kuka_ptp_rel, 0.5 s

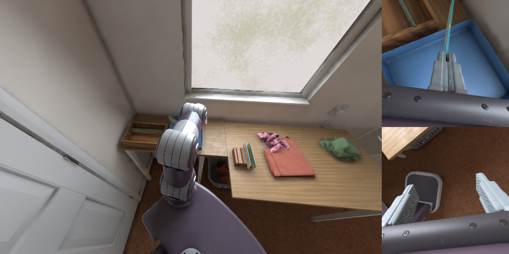R joints 56 -14 7 143 33 44 82, 245 -314 332, 36 14 -92, 30 -95 -2, 94. L joints 31 11 78 56 -79 43 -49, 365 546 163, -8 73 -68, 99 11 1, 3. Torso joints 750. Base. Head 47 50. Camera -6 57 842, 44 47 -76, 73 -69 0

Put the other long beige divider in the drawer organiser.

L: PTP_REL {A1 14.96, A2 7.11, A3 -5.10, A4 -3.91, A5 1.21, A6 0.48, A7 -2.64}
L: GRIP(0.0)
